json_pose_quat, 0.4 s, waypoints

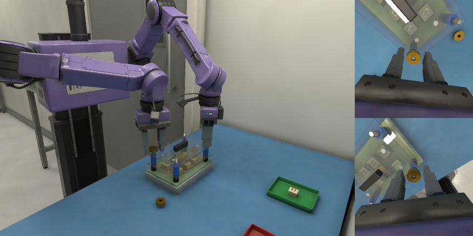R 502 17 111, 0 0 -100, -35 -94 0, 39. L 568 186 111, 0 0 -100, -71 70 0, 39. Base. Camera 1048 -372 457, -70 62 -35, 66 75 1
{"right": {"position": [0.502, 0.017, 0.111], "rotation": [0.002, -0.984, 0.180, 0.001], "gripper": 0.039}, "left": {"position": [0.568, 0.186, 0.111], "rotation": [0.002, 0.386, -0.923, 0.001], "gripper": 0.039}, "base": [0.000, 0.000, 0.000]}

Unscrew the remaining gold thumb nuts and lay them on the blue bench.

{"right": {"rotation": [0.002, -0.758, 0.652, -0.001]}, "left": {"rotation": [0.003, -0.135, -0.991, 0.000]}}
